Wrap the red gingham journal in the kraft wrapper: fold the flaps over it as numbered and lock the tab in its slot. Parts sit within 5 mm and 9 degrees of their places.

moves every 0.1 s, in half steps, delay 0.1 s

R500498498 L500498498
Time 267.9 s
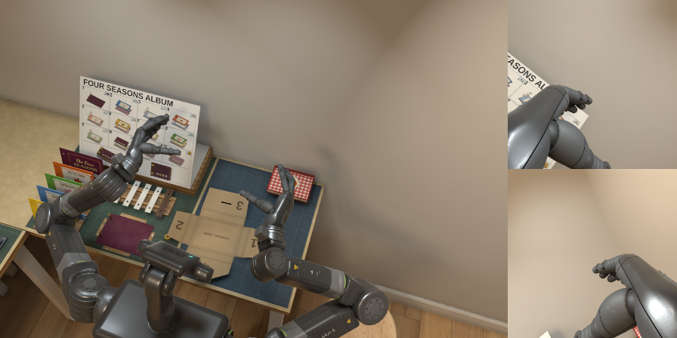C556 R511761419450510586584480551096t515488623i521606624m504606625r487607622l472604602e577807357 L447772464591515538535518408096t515512623i521394624m504394625r487393622l472396602e358826426

Rt500499499i500502499
Rt500492497i500509496m500505498r500503499
Rt498485492i500516491m500513492r500510495l499505497
Rt499481487i500521485m500518487r500513491l499511492
Rt500484487i500514489m500517487r500519485l498517485
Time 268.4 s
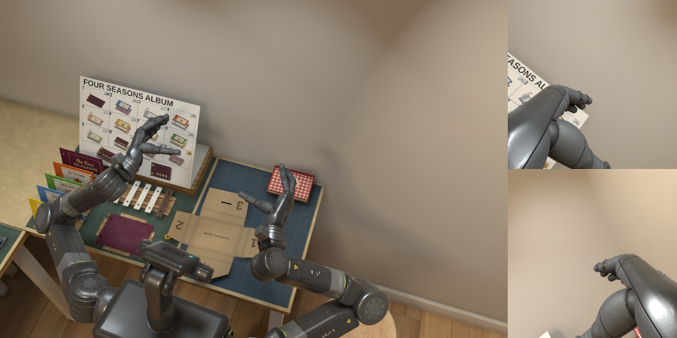C556 R511761419450510586584480551096t514477618i521615620m504615620r487613619l471607600e577807357 L447772464591515538535517408096t515512623i521394624m504394625r487393622l472396602e358826426

Ri500510490m500512491l499513488
Rt501495496i500506494m500506495r500509493
Rt501498498r500504497l499505495
Rl499503496
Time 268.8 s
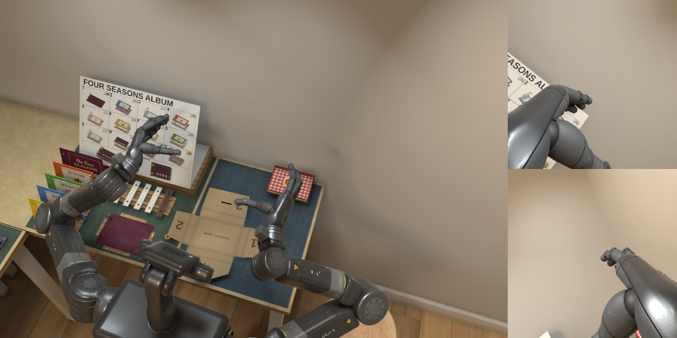C556 R511761419450510586584480551096t515464607i521629608m504630609r487630605l470622587e577807357 L447772464591515538535517408096t515512623i521394624m504394625r487393622l472396602e358826426

R500496496
R498492496e493506510 L500500498
R498486496e487510517
R498482496e485508513 Le493494488
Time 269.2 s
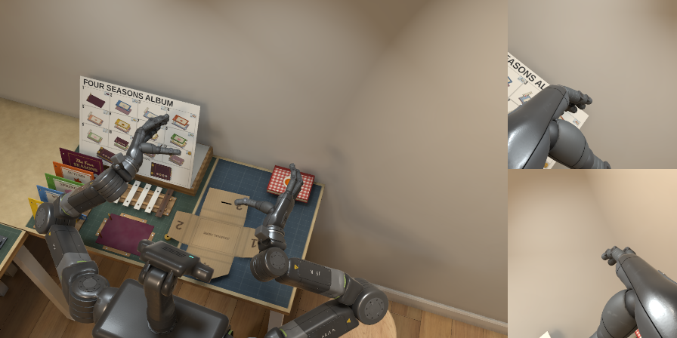C556 R511760419450510586584480551096t515463606i521630607m504630608r487631604l470623586e576807359 L447772464591515538535517408096t515512623i521394624m504394625r487393622l472396602e357826425

R500480496e488502507 Le491492485
R500474496502500500500e488496505 Le489490481
R500472496e486494505 Le489490479
R500468496e484490503 L500500498e487486475
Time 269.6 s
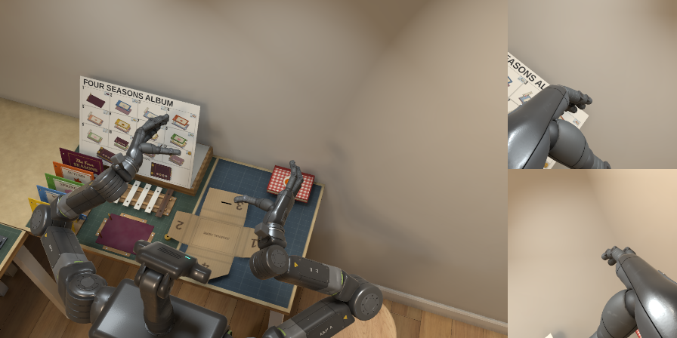C556 R511755419450509586584479551096t515463606i521630607m504630608r487631604l470623586e573807360 L447772464591515538535518408096t515512623i521394624m504394625r487393622l472396602e355823421

R500466498e484486501 Le486484473
R498460498e482482501 Le486482471
R500460498e482480499 Le488482469
R500458498e482478497 Le488480469
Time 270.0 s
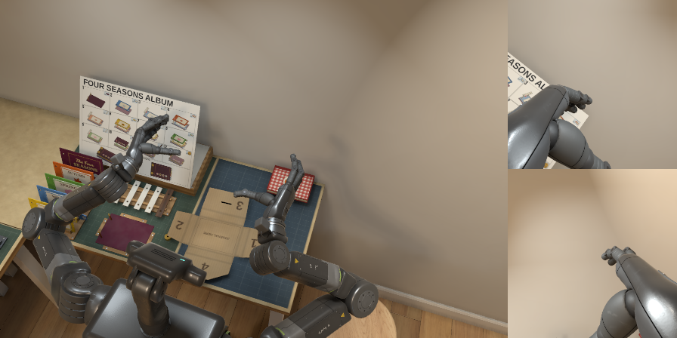C556 R511747418450509586584479551096t515463606i521630607m504630608r487631604l470623586e569802361 L447772464591515538535518408096t515512623i521394624m504394625r487393622l472396602e352819415

R500458498e482478499 Le488478469
R500456498e482474499 Le488476469
R500456498e482474499 Le490478471
R502456498e482474501 Le492478473
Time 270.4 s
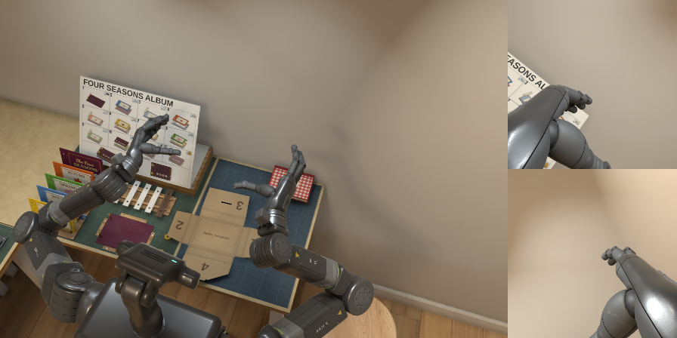C556 R511738419450509586584479551096t515463606i521630607m504630608r487631604l470623586e565797360 L447772464591515538535518408096t515512623i521394624m504394625r487393622l472396602e349814408

R502456498e482474503 Le492478473
R502456500e482472503 Le494478474
R500458500e482472503 Le494478474
R500460498e482476503 Le495478476
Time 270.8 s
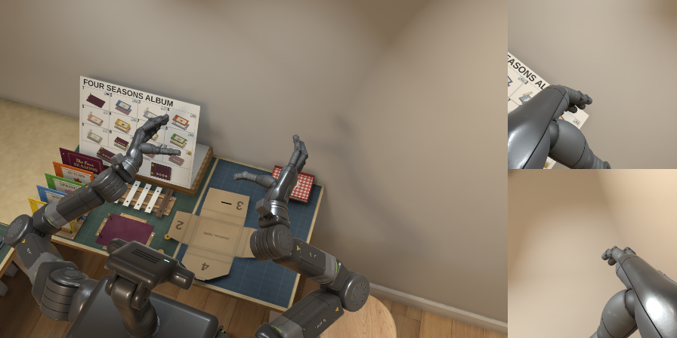C556 R511729419450509586584479551096t515463606i521630607m504630608r487631604l470623586e562791361 L447772464591515538535518408096t515512623i521394624m504394625r487393622l472396602e348810403

R502462498e482476503 Le495478476
R502466498e482480505 Le497480480
R500468498e482480507 Le497482482
R500470500e481482509 L500496498e499486484
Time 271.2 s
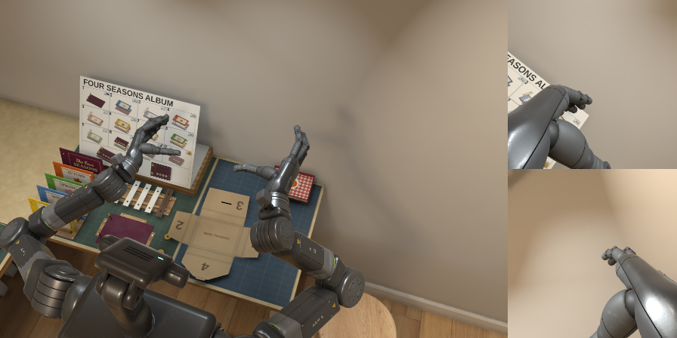C556 R511721419450509586584479551096t515463606i521630607m504630608r487631604l470623586e558787362 L447772464591515538535517408096t515512623i521394624m504394625r487393622l472396602e347805398

R502474500e481486509 Le499488486
R502478498e481490509 Le499490490
R500482498500500500500e483494509 Le500492492
R500486498e481498511 L502496496
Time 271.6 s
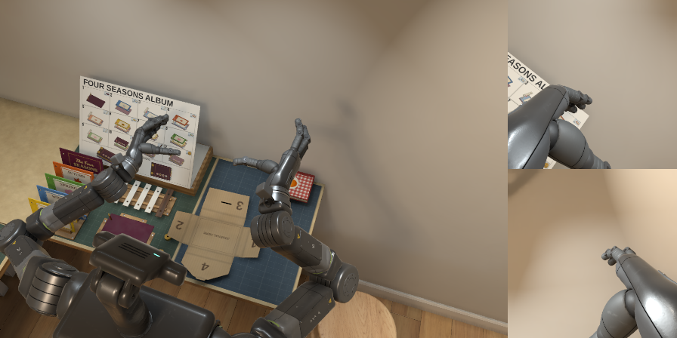C556 R511716419450509586584479551096t515463606i521630607m504630608r487631604l470623586e554785364 L447772464591515538535517408096t515512623i521394624m504394625r487393622l472396602e347803395

Re481502511
hold
hold
hold
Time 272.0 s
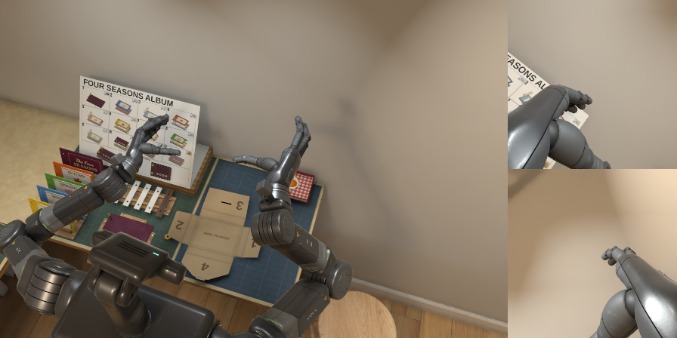C556 R511715419450509586584479551096t515463606i521630607m504630608r487631604l470623586e552785365 L447772464591515538535517408096t515512623i521394624m504394625r487393622l472396602e347803395

R508508498496498498500t500504504i500496504m500496504r500496504l502496505 L504502498504502506500
R516520503492496494500t500510508i500490508m500491508r500490508l502491509 L508512498507506512500
R528538508487494489500t500512509i500487510m500488510r500487510l502495506 L514522501511510521500
R539552512481492487500t500510507i500491507m500489508r500489508l500495504 L520532501514512529500
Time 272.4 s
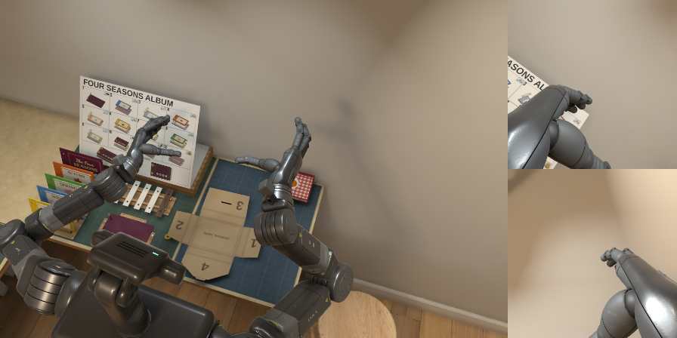C556 R513718420449515585582479553096t515470612i521623613m504624614r487624610l472615594e554788361 L448774464591519536531523408096t515512623i521394624m504394625r487393622l472396602e346801395

R549570517475490482500t500507504i500495504m500494504r500495504 L524540501518514537500
R553580519473488478500t500502502i500498501m500499500r500498502 L528546502520516541500
R557584519471486478500t500508503i500491503m500495501 L530546502521518543500
R557584521471486478500t500496498i500498501m500499501 L530548502520520541500e501464524
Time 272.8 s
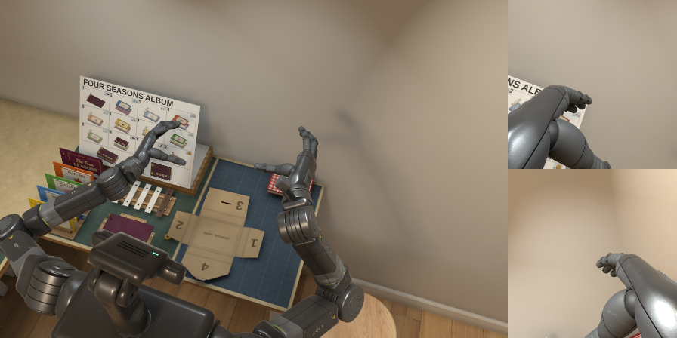C556 R523736424446537575574479564096t515478618i521616618m504616619r487617616l472613596e561794349 L453785465587540530512542410096t515512623i521394624m504394625r487393622l472396602e345796399

R555584521471488478500t500498499i500501500 L528548502520518541500
R555586521471488478500t500506502i500499500m500499500 L528548504521518543500
R553584521471488478500t500522506i500491503m500494501 L528548502519518543500
R553584523469488476500t500499500i500502500m500501500 L528548500520518541500
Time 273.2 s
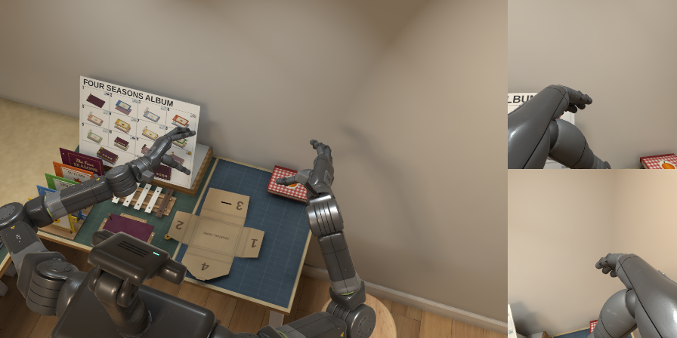C556 R536756428447561559564484575096t515483620i521612620m504614620r487616617l472613596e566795339 L459796466574562526484555418096t515512623i521394624m504394625r487393622l472396602e347789405

R553586523469486476500t500491497 L530548500522518541500
R553584523471486478500t500488496 L530548500522518541500
R553586523471488478500i500501499 L530550500521518543500
R551584523471488476500 L530550500519518543500
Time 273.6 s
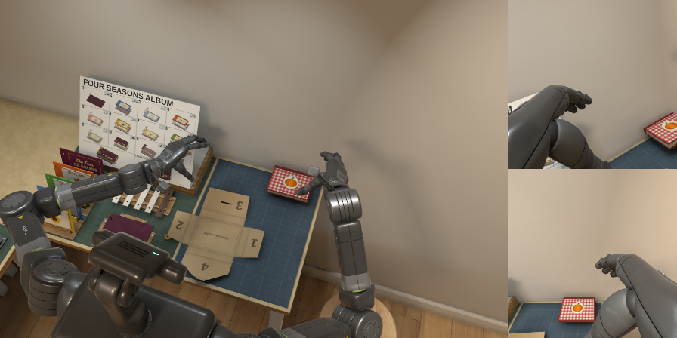C556 R548776433453580537553492584096t515479618i521615619m504615620r487616617l472613596e568793338 L465808466556578529456557431096t515512623i521394624m504394625r487393622l472396602e353785411

R551586523471488476500 L530550500520518541500e540476534
R551584523473488476500 L530552502520518541500e544480533
R549586521471488478500 L530562506520516539500e550490529
R547584521471488478500 L527570510518514535500
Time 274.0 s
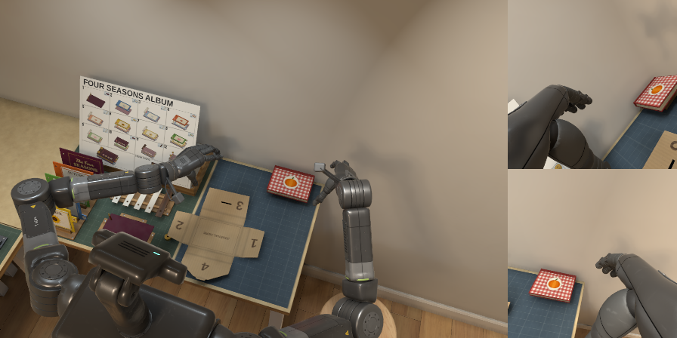C556 R560796438466593514545503589096t515479618i521615619m504615620r487616617l472613596e567790342 L471821467533587535430548447096t515512623i521394624m504394625r487393622l472396602e363782418

R543576521475488478500 L519574517513510523500
R537564518479490483500 L511574523507506512500
R523544511487494487500 L503558518
R514528507492496492500 L501536512
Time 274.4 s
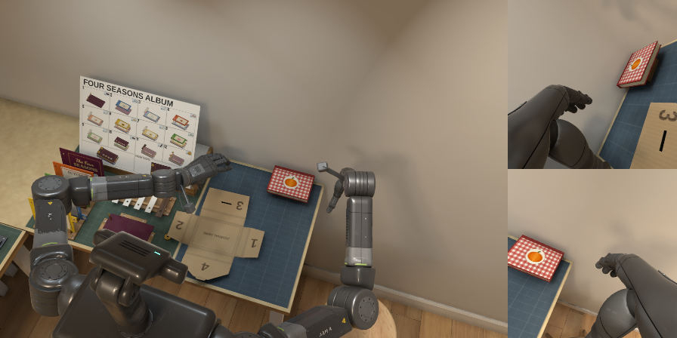C556 R569812441478597494538515591096t515479618i521615619m504615620r487616617l472613596e564788349 L475838472522589540420540456096t515512623i521394624m504394625r487393622l472396602e371787419

R506510502496498494500 L500516506
R502500498 L500502500500500500500
hold
hold
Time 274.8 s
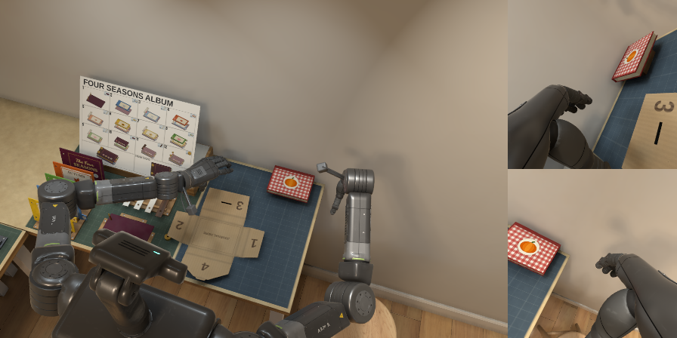C556 R571815442481598491537516591096t515479618i521615619m504615620r487616617l472613596e564788350 L475841473522589540420540456096t515512623i521394624m504394625r487393622l472396602e372788419

hold
L498498500
R496496498
R496494498
hold
R498496498
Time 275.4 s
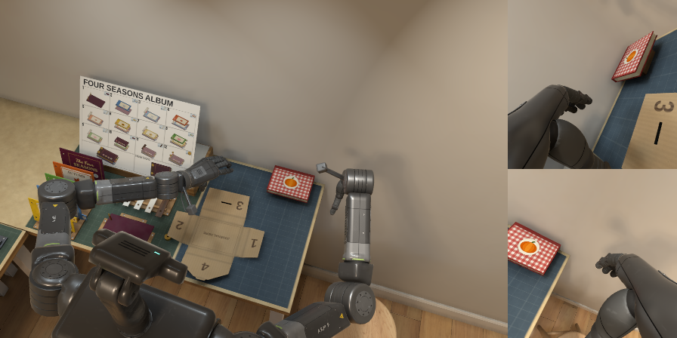C556 R571815442481598491537516591096t515479618i521615619m504615620r487616617l472613596e564788350 L475841473522589540420540456096t515512623i521394624m504394625r487393622l472396602e372788419

hold
hold
L496508504
L493522510
L491540513
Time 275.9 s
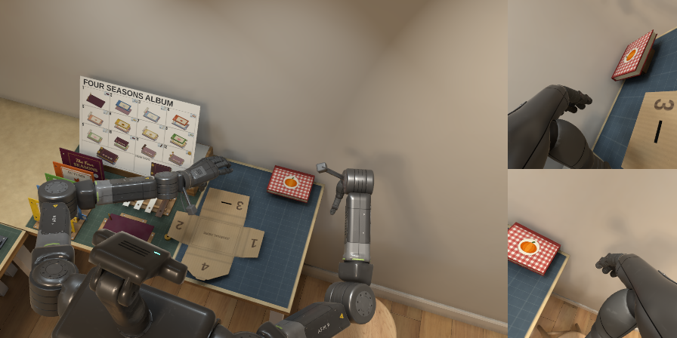C556 R571815442481598491537516591096t515479618i521615619m504615620r487616617l472613596e564788350 L474844474522589540420540456096t515512623i521394624m504394625r487393622l472396602e373789419

L491550513
L496552508
L500544502
L508524496
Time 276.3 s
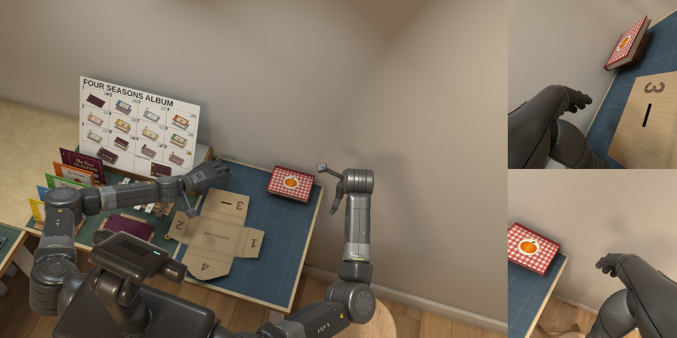C556 R571815442481598491537516591096t515479618i521615619m504615620r487616617l472613596e564788350 L474855477522589540420540456096t515512623i521394624m504394625r487393622l472396602e375796416

L518504493
L534494498498502496500
L548494505496504492500
L560494506497508490500
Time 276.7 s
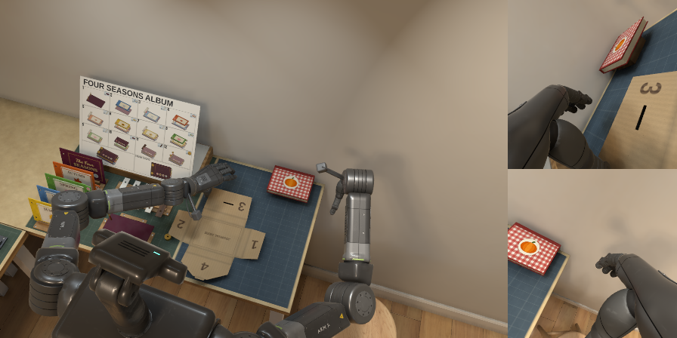C556 R571814442481598491537516591096t515479618i521615619m504615620r487616617l472613596e564788350 L481855477526589539421542456096t515512623i521394624m504394625r487393622l472396602e381798417

L564494502497508490500
L564492496497508490500
L563494492497508490500
L563494488497508490500
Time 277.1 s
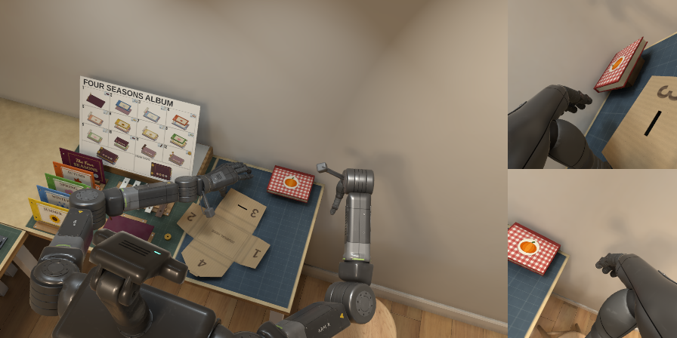C556 R571815442481598491537516591096t515479618i521615619m504615620r487616617l472613596e564788350 L495854476535587534421547460096t515512623i521394624m504394625r487393622l472396602e393798418

L563494484495508490500
L559494479495508490500
L558496475496508492500
L558498469496508494500
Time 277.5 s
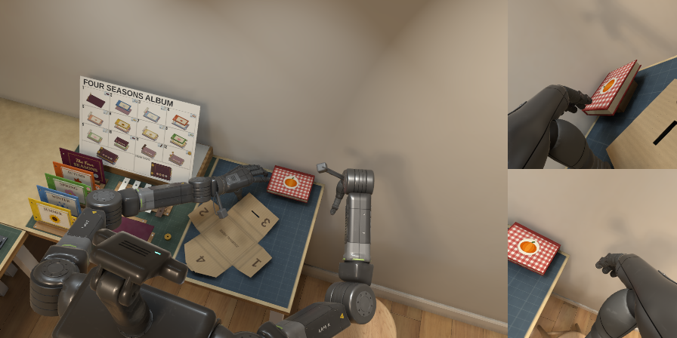C556 R571815442481598491537516591096t515479618i521615619m504615620r487616617l472613596e564788349 L509854472542586528422551463096t515512623i521394624m504394625r487393622l472396602e404798418

L556496467496508496500
L552496463496508498500
L551496459496508498500
L549496457496508498500
